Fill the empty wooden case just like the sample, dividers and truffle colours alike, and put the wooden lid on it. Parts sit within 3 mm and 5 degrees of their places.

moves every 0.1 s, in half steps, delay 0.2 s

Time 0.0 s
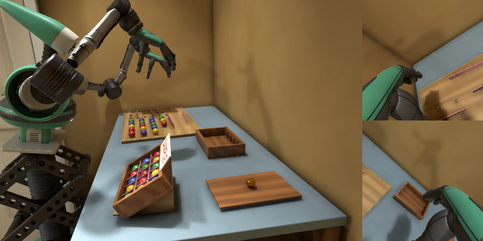C516 R477517477500600500597500525096t515488623i521606624m504606625r487607622l472604602e423515407 L468538601499600500403499474096t515512623i521394624m504394625r487393622l472396602e397554620

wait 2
Li501500500r500511501l500502501
Li502500500m501500500r500542494l502524507
Lm502500500r502564467l506554496
Li502500500r503552448l507561468
Lr502524456l504538454
Ll502512463
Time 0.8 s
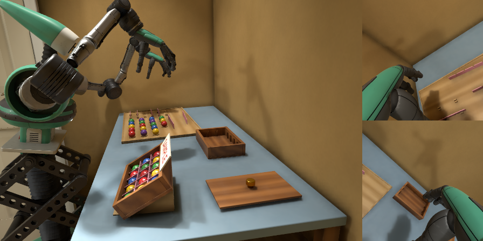C516 R477517477500600500597500525096t515488623i521606624m504606625r487607622l472604602e423515407 L468538601499600500403499474096t515512623i523394624m505394625r488449603l476437606e397554620

Lr500500495l500500483
Li500502501r500499495l501500494
R509502496 Lt500494501i500509501m500506500
R526504490 Lt500489501i500514501m500512500
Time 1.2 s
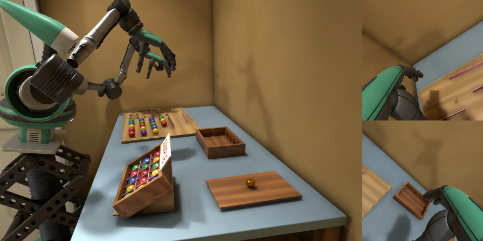C516 R477517477500600500597500525096t515488623i521606624m504606625r487607622l472604602e423515407 L468538601499600500403499474096t515512623i524395624m506394625r490460569l478461560e397554620

R550510478 Lt500489501i500512500m500512500
R569516469 Lt500487500i500510499m500512500
R583524458 Lt500487500i500511500m500512500
R585530449 Lt500487500i500512500m500512500
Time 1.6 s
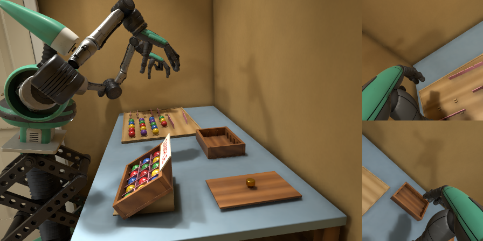C516 R484518475500600500597500525096t515488623i521606624m504606625r487607622l472604602e424517407 L468538601499600500403499474079t515501624i524409625m506406625r490460566l479461559e397554620

R560540439 Lt500487500i500513500m500512500
R521552431 Lt500489500i500512500m500512500
R492560432 Lt500490500i500512500m501512500
R480564441 Lt500491500i500511500m501512500
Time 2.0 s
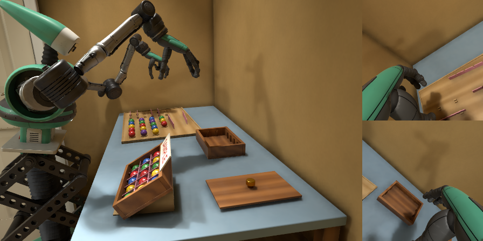C516 R498526464499600500597501525096t515488623i521606624m504606625r487607622l472604602e422521405 L468538601499600500403499474048t515485624i524424625m506421625r490460566l479461559e397554620

R484558457 Lt500491500i500505500m500511500
R494546473 Lt500491500i500504500m500505500
R501528487 Lt500497500m500503500
R503512495 Lt500499500i500501500
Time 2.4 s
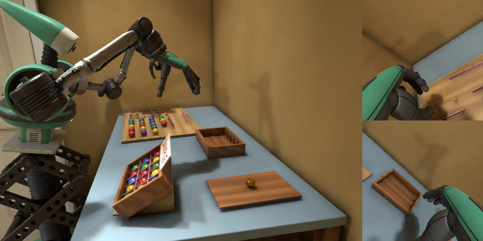C516 R495538453500600500597500525096t515488623i521606624m504606625r487607622l472604602e413526398 L468538601499600500403499474024t515474624i524435625m506435626r490460566l479461559e397554620

Lt500494498i499504499m500505498r500500499
Lt500498500i500501500m500501500r501500500
Lt500495499i500503499m500502499r500500499
Lt501491498i500504499m499504499r500500497l500499498
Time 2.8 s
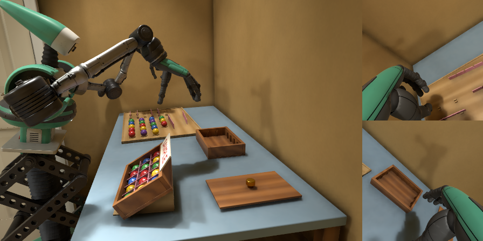C516 R495540452500600500597500525096t515488623i521606624m504606625r487607622l472604602e412527397 L468538601499600500403499474014t515468624i523439625m507439624r490460566l479461559e397554620

Lt500501500i500499500m500499500r499500500l500499500 B500499499
Li500497501r500500501l500500501 B501494495
Lt499506502 B501485488
B502474480
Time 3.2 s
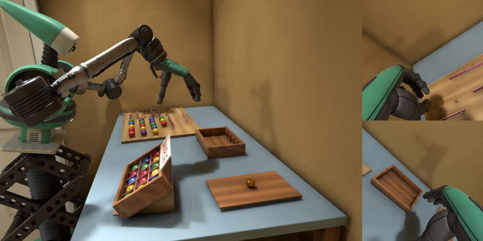C516 R495540452500600500597500525096t515488623i521606624m504606625r487607622l472604602e412527396 L468538601499600500403499474010t515465623i524440625m506440624r490460565l479460558e398554619

B503464472
B504455464
L501498494 B504447458
B504440453
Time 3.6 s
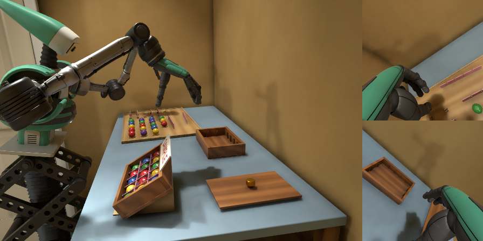C516 R495540432500600500598500519096t515488623i521606624m504606625r487607622l472604602e408527379 L477538582499600500402499481017t515469625i524437625m507438625r490460566l479461560e410554602

B504436450
B503433447
B503432446
B504433447
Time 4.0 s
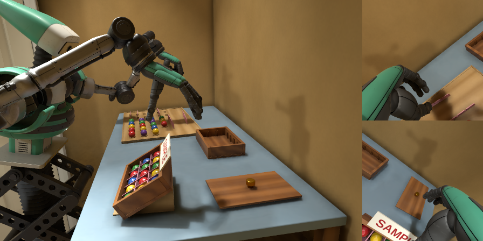C516 R491540389500600500600500505096t515488623i521606624m504606625r487607622l472604602e396527347 L493538540499600500400499494017t515469625i524437625m507438625r490460566l479461560e430554568

B504436449
B504440453
B503446458
B503454464
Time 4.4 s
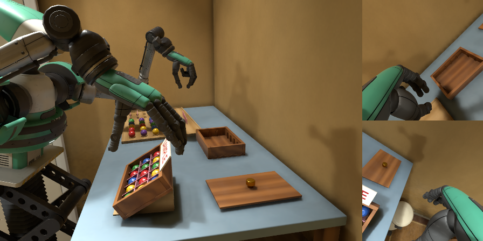C516 R479541343500600500600500490096t515488623i521606624m504606625r487607622l472604602e379527317 L503538492499600500400499509017t515469625i524437625m507438625r490460566l479461560e444554530

B503463470
B503473478
B502484487
hold
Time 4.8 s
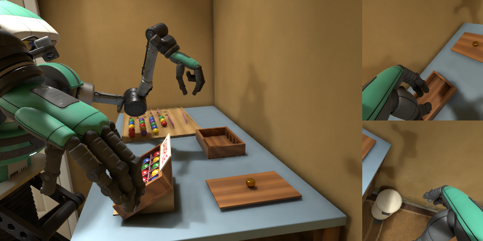C516 R467541313500600500598500481096t515488623i521606624m504606625r487607622l472604602e367527300 L506537460499600501402499518017t515469625i524437625m507438625r490460566l479461560e451554507

hold
hold
hold
hold
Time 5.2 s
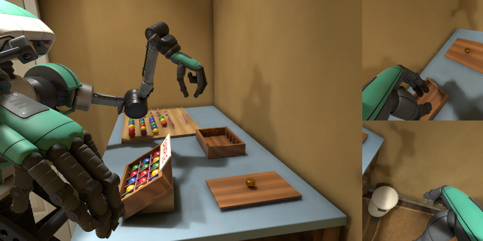C516 R465540310500600500598500479096t515488623i521606624m504606625r487607622l472604602e366527298 L506538456499600500402499520017t515469625i524437625m507438625r490460566l479461560e451554504

hold
hold
hold
hold
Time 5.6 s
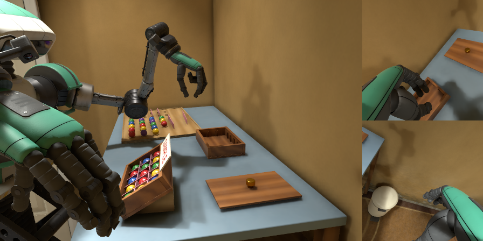C516 R465541309500600500598500479096t515488623i521606624m504606625r487607622l472604602e366527298 L506538455499600500402499520017t515469625i524437625m507438625r490460566l479461560e451554504

L499494496501502498500e501492504
L499488488503504495500e501478514
L499482480504506493500e502460526
L499482478506506492500e498446535
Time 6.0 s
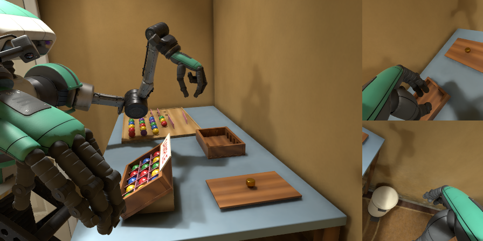C516 R465540310500600500598500479096t515488623i521606624m504606625r487607622l472604602e366527298 L507537455500600501402500521017t515469625i524437625m507438625r490460566l479461560e451552505

L500486482504506493500e494438543
L499492488503504495500e486432553
L498502500500502500500e478434556
L498508511497498505500e474440553
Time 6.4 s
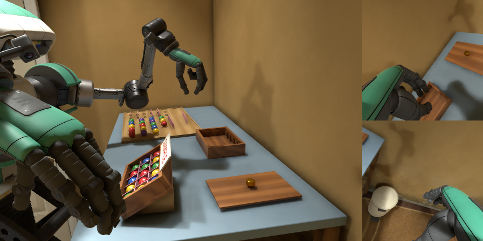C516 R465540310500600500598500479096t515488623i521606624m504606625r487607622l472604602e366527298 L507534451506600505403504525017t515469625i524437625m507438625r490460566l479461560e450540514

L500514518494494508500e469448550
L499516523492492508500e471460542
L501510520491492506500e475474533
L499508513e486486518
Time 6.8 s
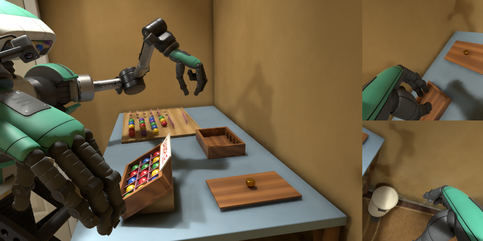C516 R465540310500600500598500479096t515488623i521606624m504606625r487607622l472604602e366527298 L507536453502600504403501523017t515469625i524437625m507438625r490460566l479461560e445529523

L499502506497498503500
hold
hold
hold
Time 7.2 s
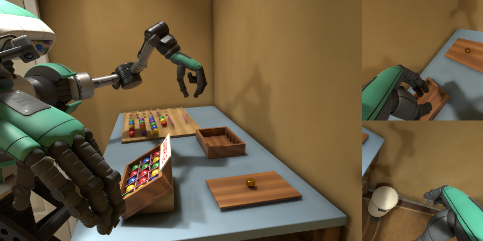C516 R465541310500600500598500479096t515488623i521606624m504606625r487607622l472604602e366527298 L506538455499600500402499520017t515469625i524437625m507438625r490460566l479461560e443527526

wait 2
L502502518500498500500
L507506539500496500500
L511510565500494500500
L511512584500492500500
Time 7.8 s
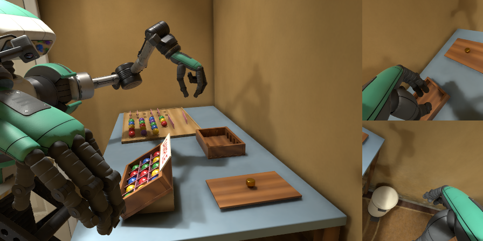C516 R465541310500600500598500479096t515488623i521606624m504606625r487607622l472604602e366527298 L507538458499600500402499519017t515469625i524437625m507438625r490460566l479461560e441528528

L513516600500490498500
L513516606500488498500
L509520609502488500500
L505520608502490500500
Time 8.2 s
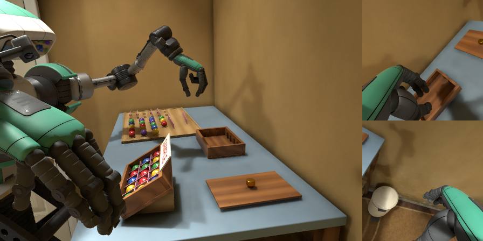C516 R465540310500600500598500479096t515488623i521606624m504606625r487607622l472604602e366527298 L509541475500600500401500513017t515469625i524437625m507438625r490460566l479461560e432530537

L500522607500490500500
L495526608500488500500
L488530606500488500500
L479530604500488500500
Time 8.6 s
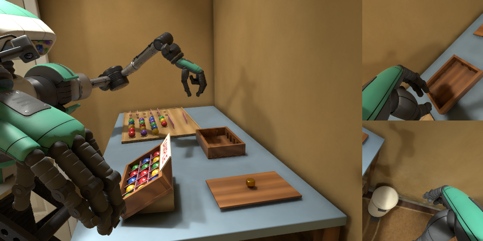C516 R465540310500600500598500479096t515488623i521606624m504606625r487607622l472604602e366527298 L510546500500600500400500504017t515469625i524437625m507438625r490460566l479461560e420531544

L472532601500490500500
L465536597500490500500
L456540593500488500500e415486522
L449542590502488500500e413490516
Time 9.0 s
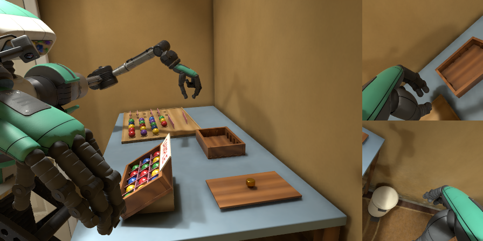C516 R465540310500600500598500479096t515488623i521606624m504606625r487607622l472604602e366527298 L505552518500600500400500497017t515469625i524437625m507438625r490460566l479461560e404529550

L446542587500488498500
L444544583500488500500
L445548581500488500500
L449552580500490500500
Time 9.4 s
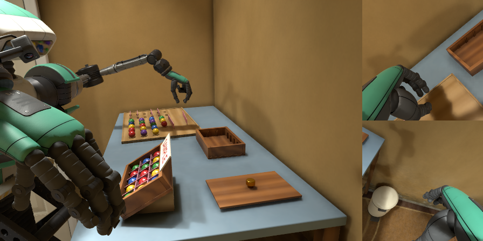C516 R465540310500600500598500479096t515488623i521606624m504606625r487607622l472604602e366527298 L495561536500600500401500489017t515469625i524437625m507438625r490460566l479461560e386526553

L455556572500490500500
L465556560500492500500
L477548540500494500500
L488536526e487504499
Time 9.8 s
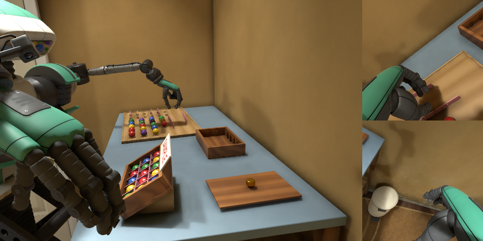C516 R465540310500600500598500479096t515488623i521606624m504606625r487607622l472604602e366527298 L485572551500600500402500482017t515469625i524437625m507438625r490460566l479461560e375524552

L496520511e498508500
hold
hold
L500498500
